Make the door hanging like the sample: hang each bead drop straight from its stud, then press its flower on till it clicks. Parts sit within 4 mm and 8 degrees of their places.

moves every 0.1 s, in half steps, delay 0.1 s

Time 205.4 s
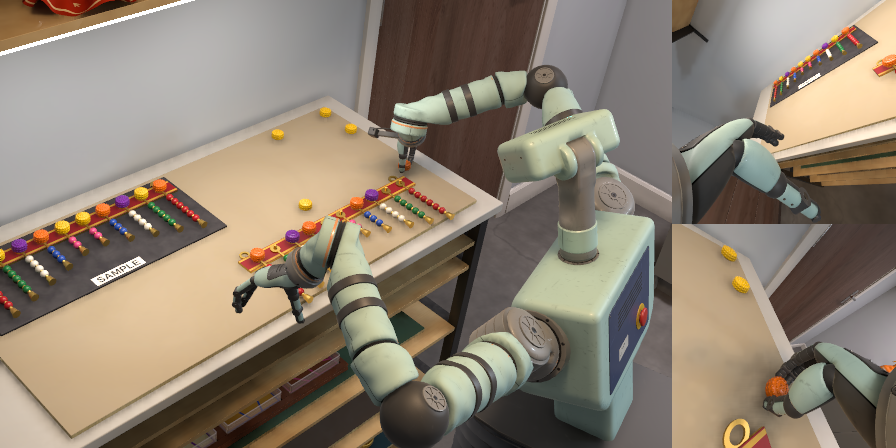C538 R569805699500600500528500596025t513520605i518558605m504557605e633735676 L499765526500600500597500475081t513510603i518411604m503410605e551739452

Rt501512497i500494499m500496499
hold
R503494500i500492498m500495498
R502476499
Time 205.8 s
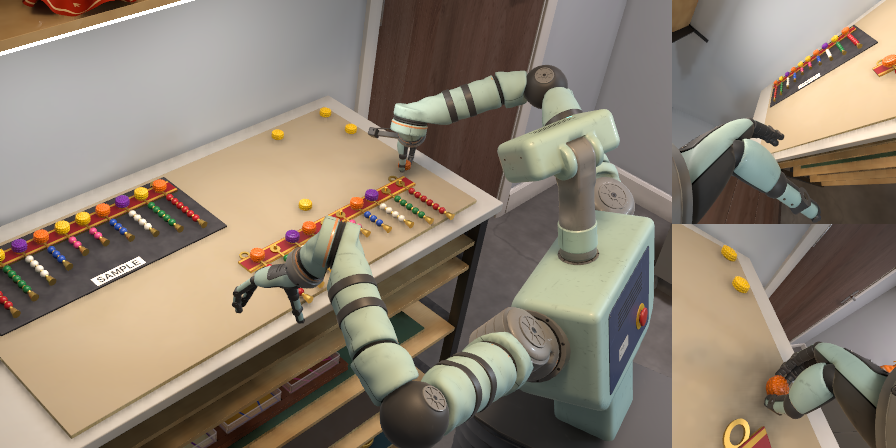C538 R569805700500600500528500596023t513522604i518558605m503557605e633735676 L499765526500600500597500475081t513510603i518411604m503410605e551739452

R501456492
R497450467
R492456442
R489472432500498500500
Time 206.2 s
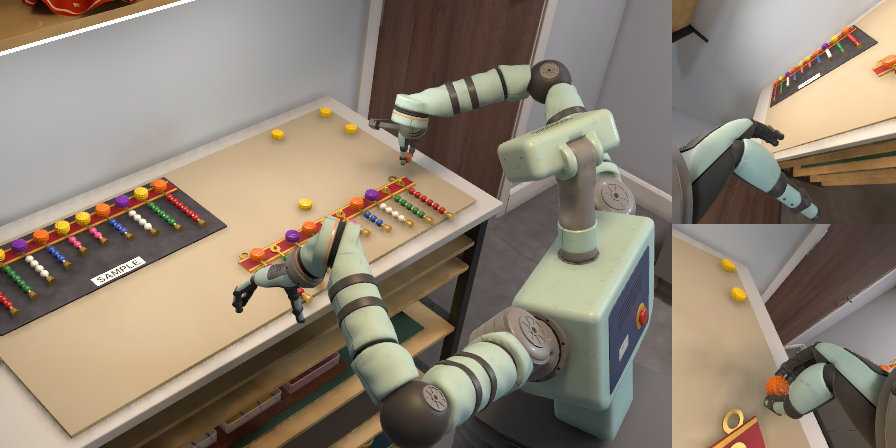C538 R568796695500600500528500596023t513522604i518557605m503556605e634731674 L499765526500600500597500476081t513510603i518411604m503410605e551739452

R489492432
R492506448
R495512465
R499508483
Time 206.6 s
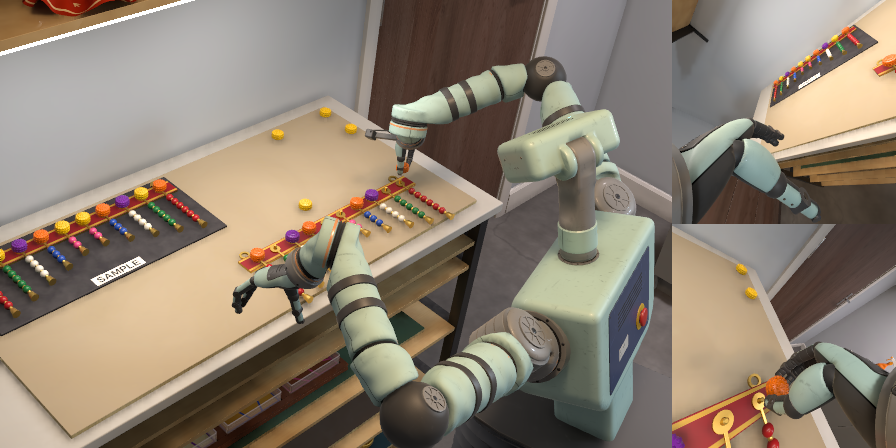C538 R565796681500600500527500596023t513522604i518557605m503556605e629728671 L499765525500600500597500475081t513510603i518411604m503410605e550739452

hold
hold
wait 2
R503508498500498500500
R503518498
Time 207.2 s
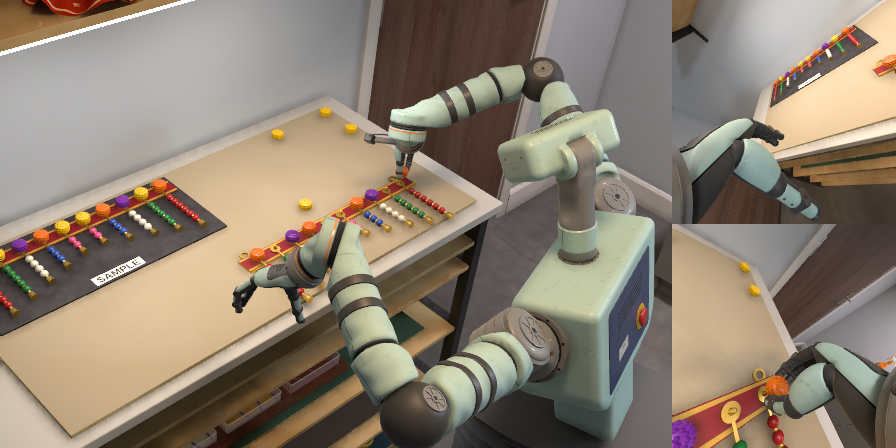C538 R565797680500600500527500596023t513522604i518557605m503556605e628729671 L499765526500600500597500475081t513510603i518411604m503410605e551739452

R501514502
R501506502
R504502502
R507500502
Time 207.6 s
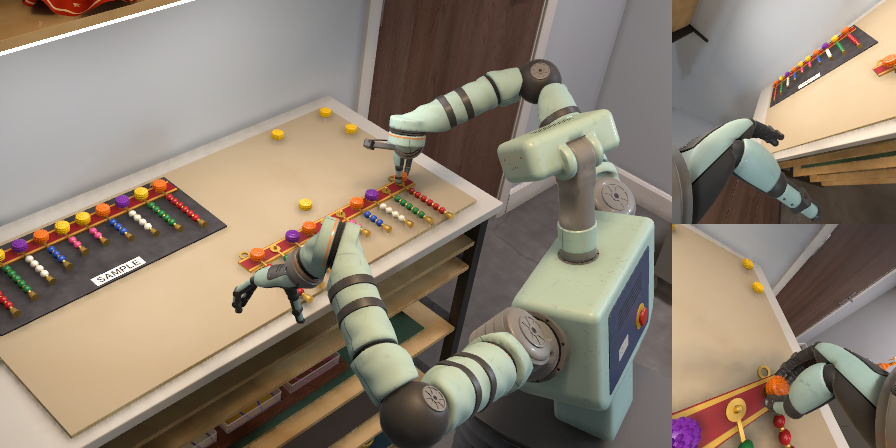C538 R565800680500600500526500596023t513522604i518557605m503556605e628730672 L499765526500600500597500475081t513510603i518411604m503410605e551739452

R504500499
R502502499
hold
R502498499
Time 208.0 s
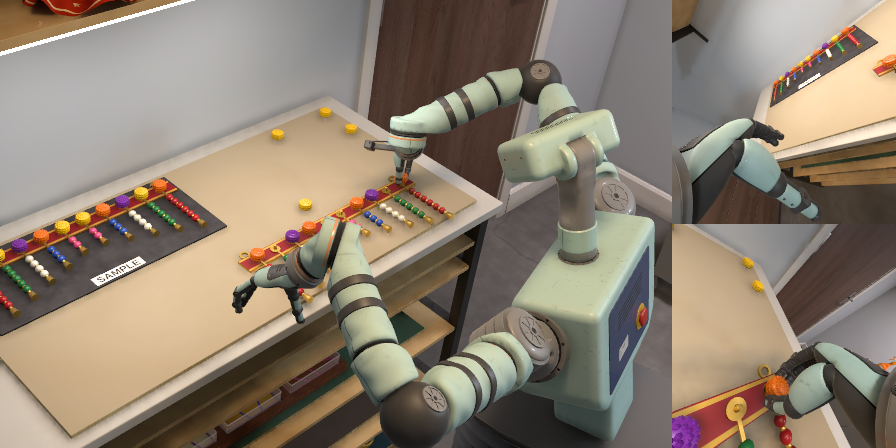C538 R565801680500600500526500596023t513521604i518557605m503556605e628730672 L499765526500600500597500475081t513510603i518411604m503410605e551739452

hold
hold
R503502500t500508498i499495499m500497499
R503504500t500503500i500498500m500499500
R503502500t500499500i500501500m500501500
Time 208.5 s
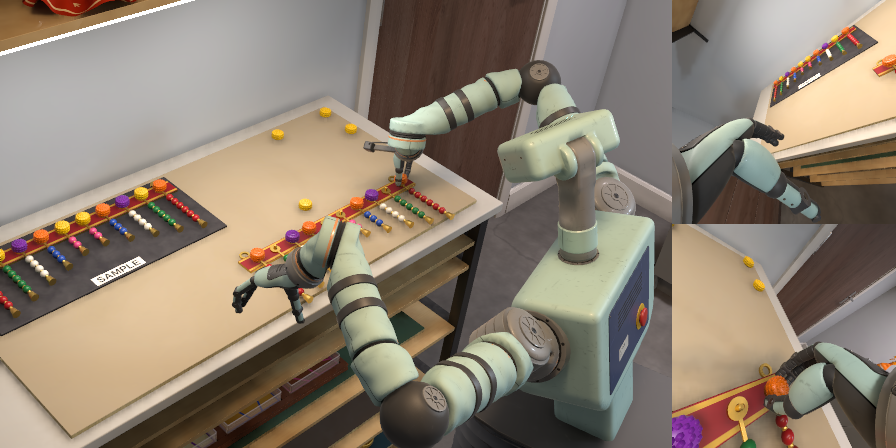C538 R565802680500600500526500596023t513521604i518557605m503556605e628731672 L499765526500600500597500475081t513510603i518411604m503410605e551739452

Rt500499500i500501500m500501500
R503496500t500498500i500502500m500502500
R502492499t500498500i500503500m500503500
R502478499t500495500i500506500m500507500
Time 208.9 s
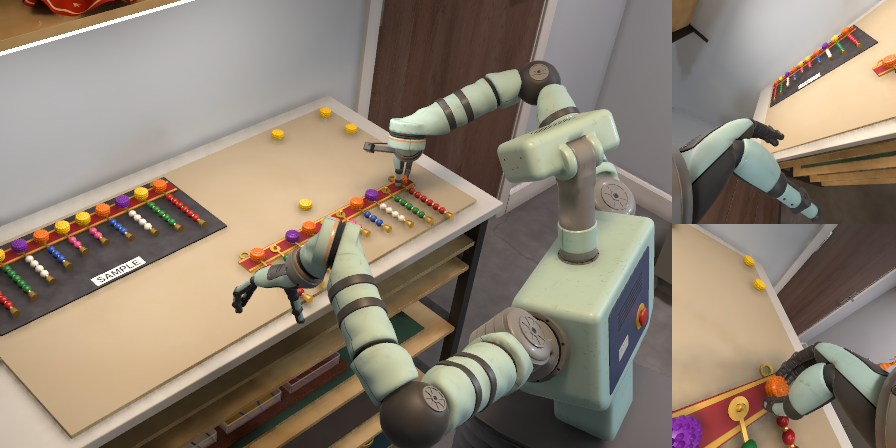C538 R565802680500600500526500596028t513519605i518560605m503558605e628731672 L499765526500600500597500475081t513510603i518411604m503410605e551739452

R501466494i500504500
R497472477i500503500
R493486462
R496502473
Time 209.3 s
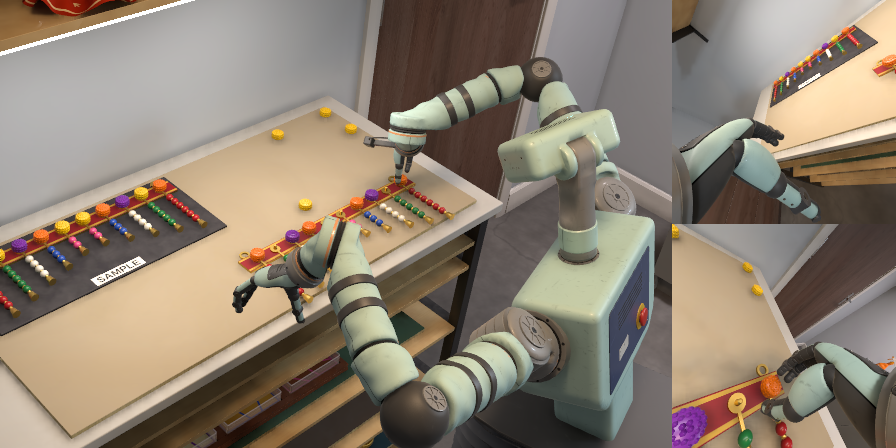C538 R564797676500600500527500596037t513515605i518564605m503564605e626728670 L499765526500600500597500476081t513510603i518411604m503410605e551739452

R500512490
R502514499
R503516500m501500500
R501522502
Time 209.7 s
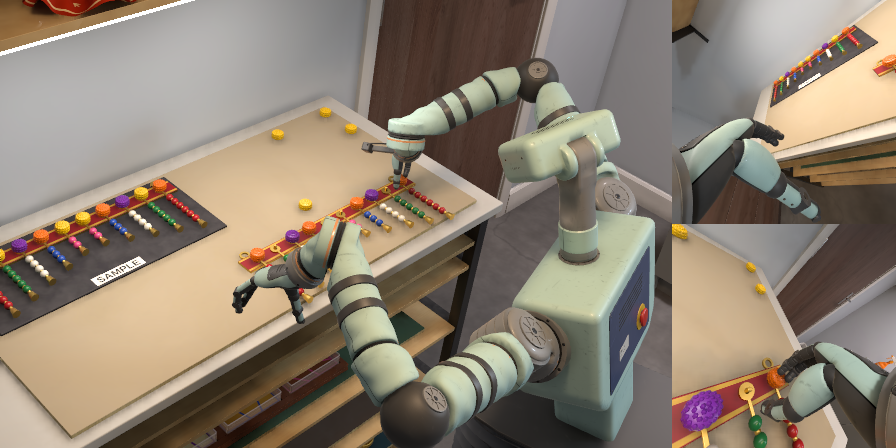C538 R564798674500600501526499596038t513514605i518564605m503564605e625728670 L500765525500600500597500475081t513510603i518411604m503410605e550739452

R502524503m501500501
R502524503i499500501
hold
R502524503
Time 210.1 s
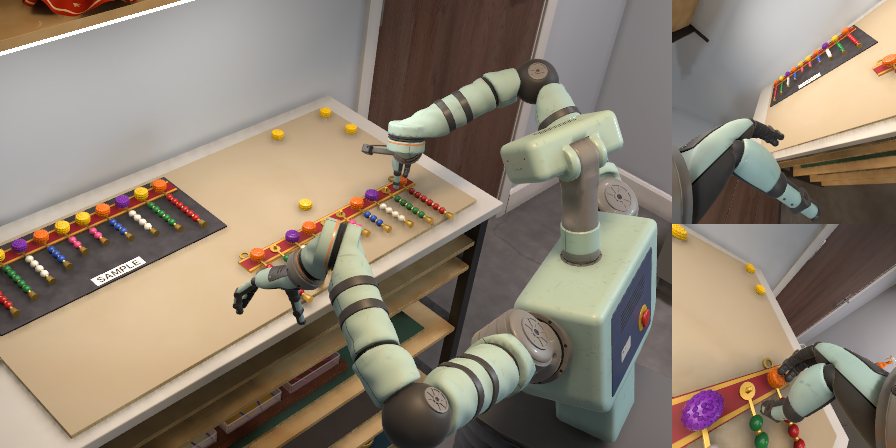C538 R564799674500600503527498596038t513514605i518565605m503565604e624729669 L500765525500600500597500475081t513510603i518411604m503410605e550739453

R502520503m501500502
R504504502
R505488506
R509486524
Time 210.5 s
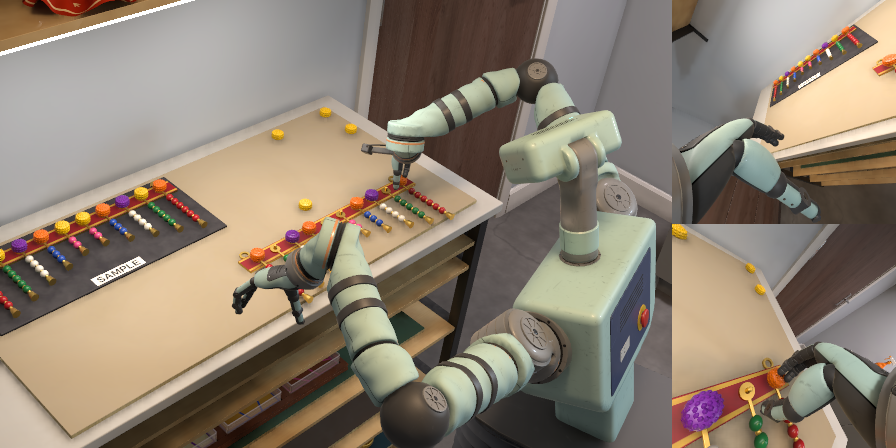C538 R564798675501600501526499596038t513514605i517565606m504564606e625728669 L499766526500600500597500476081t513510603i518411604m503410605e550739453

R514490537m500501500
R514504527m499500499
R507516509
R501520502
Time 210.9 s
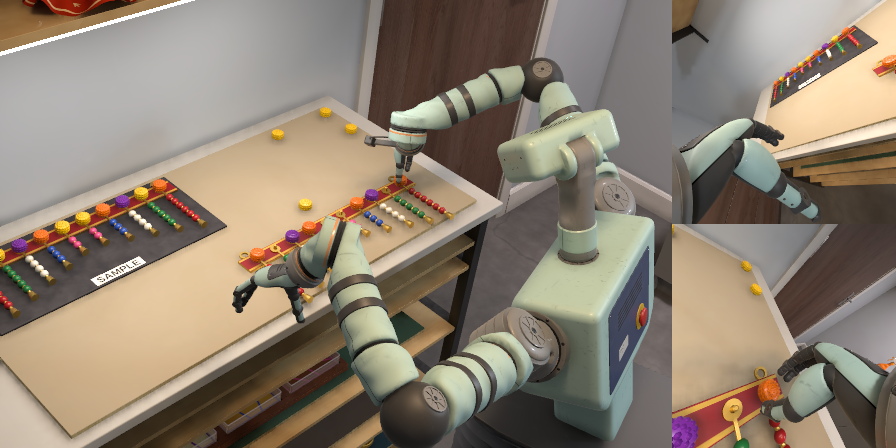C538 R565798680500600500526500596038t513514605i517565606m504565606e628729671 L499765525500600500597500476081t513510603i518411604m503410605e551739452

R500520500
hold
hold
R504498499
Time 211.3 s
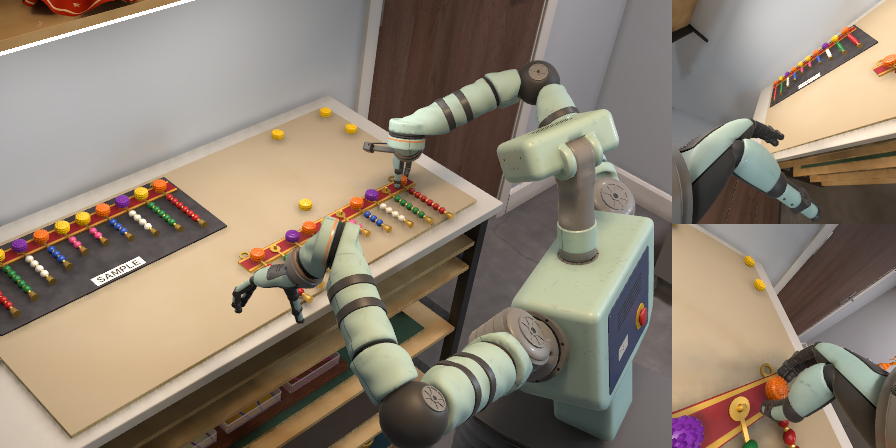C538 R565802680500600500526500596038t513514605i517565606m503565605e628731672 L499765526500600500597500475081t513510603i518411604m503410605e551739452

hold
Rt500503500i500496500m500497500
Rt500505500i500494500m500495500
Rt499505500i500494500m500495500
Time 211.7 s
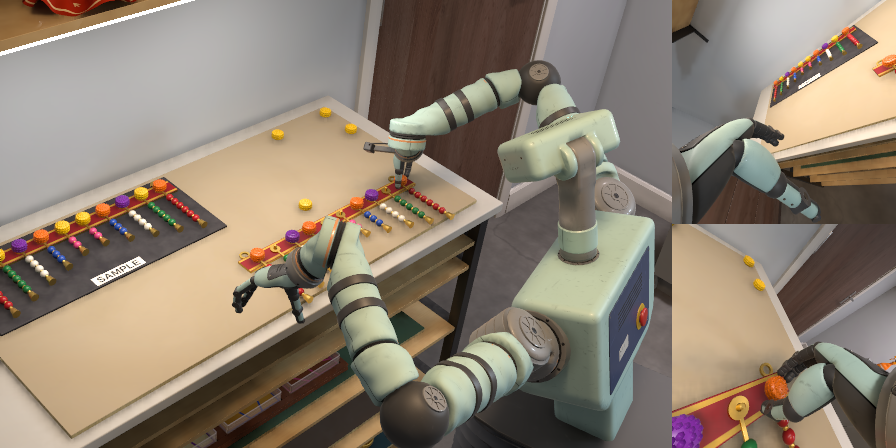C538 R565802680500600500526500596033t513516605i517562606m503562605e628731672 L499765526500600500597500475081t513510603i518411604m503410605e551739452

Rt499505500i500493500m500495500
Rt500505500i500493500m500495500
Rt500505500i500498500m500495500
Rt500500499i500499499m500495500
Rt500504499i500494498m500499499
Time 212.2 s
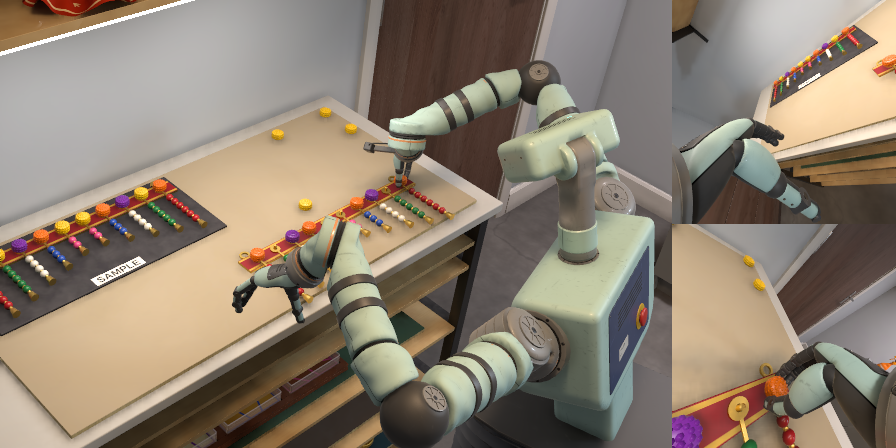C538 R565802680500600500526500596024t513520605i517558606m503556606e628731672 L499765526500600500597500475081t513510603i518411604m503410605e551739452

Rt501508498i500490498m500499499
Rt501512497i500489497m500497498
Rt501513497
R502494499i499489497
R502492499
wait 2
Rt500506499i500495499m500499500
R502496499t500501500i501500500m501500500
Rt500499500i500501500m500501500
Rt500498500i500502500m500502500
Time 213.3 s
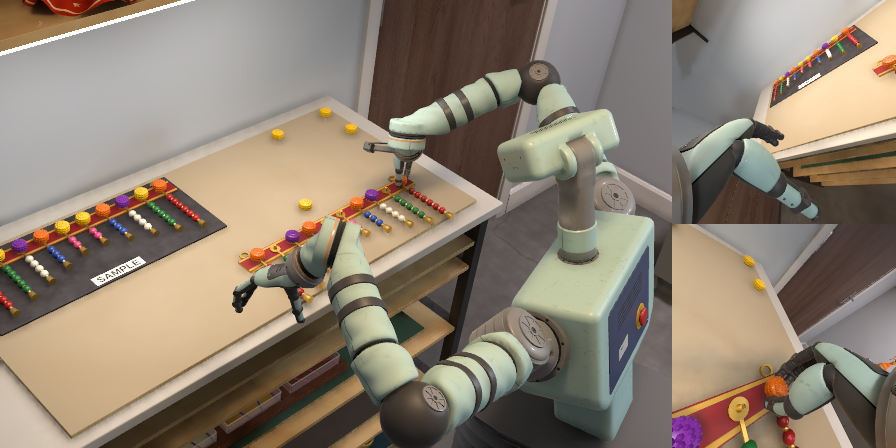C538 R565802680500600500526500596025t512520605i518558606m503557605e628731672 L499765526500600500597500475081t513510603i518411604m503410605e551739452

R503496500t500498500i499502500m500502500
R503492500t500497500i500502500m500503500
R503478500t500496500i500505500m500505500
R503462500i500504499
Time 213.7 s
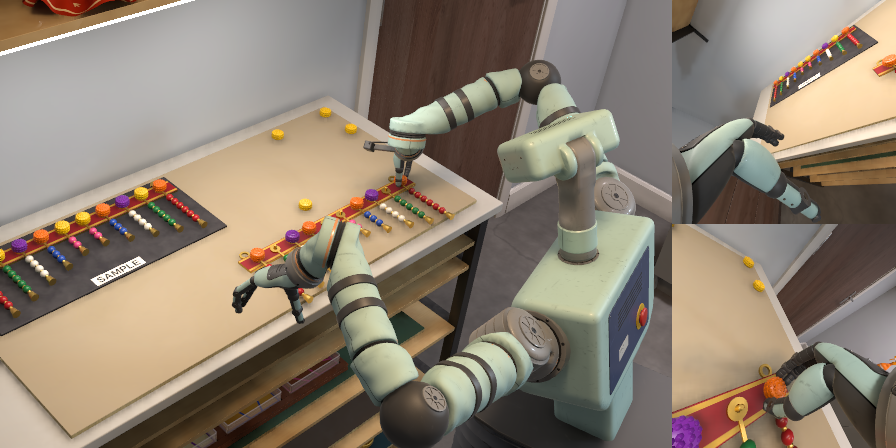C538 R565801680500600500526500596030t512518605i517560606m503560605e628730672 L499765526500600500597500476081t513510603i518411604m503410605e551739452

R502452499
R503454498
R503470500
R503488500
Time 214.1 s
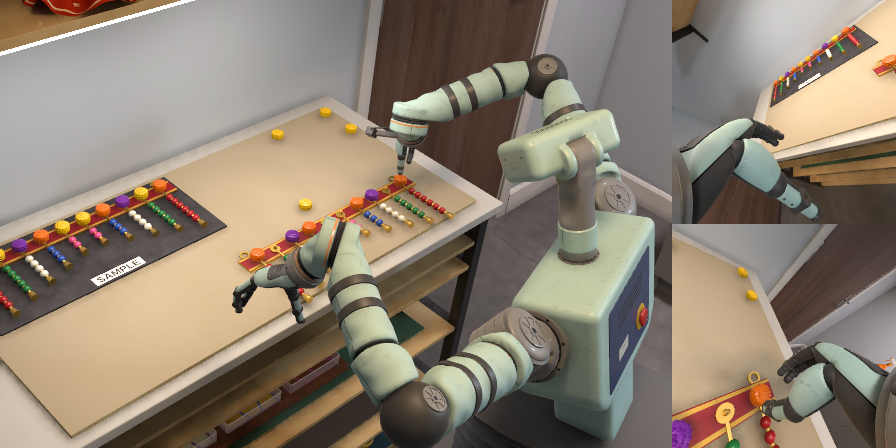C538 R565791680500600500526500596036t512515605i517564605m503563605e630726670 L499765525500600500597500475081t513510603i518411604m503410605e551739452

hold
hold
B501500501
B508497509
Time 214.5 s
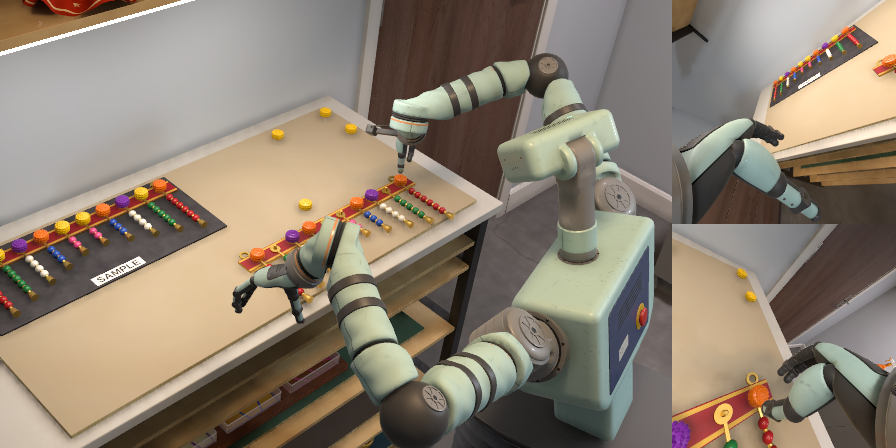C538 R565791680500600500526500596036t512515605i517564605m503563605e630725670 L499765526500600500597500476081t513510603i518411604m503410605e550739452

B521491525
B535486541
B545483551
B549481556
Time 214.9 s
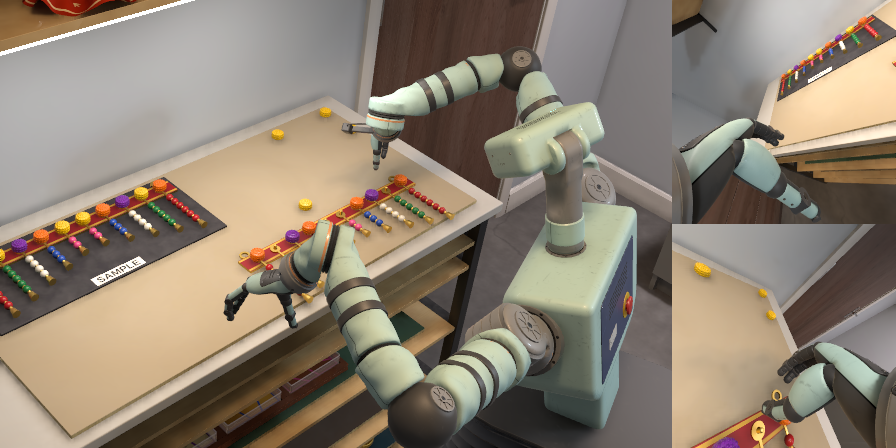C538 R541791681500600500515500599036t512515605i517564605m503563605e606726679 L493765520500600500599500487081t513510603i518411604m503410605e552739454

B547482554
B540485546
B528490532
R509490493 B513495516
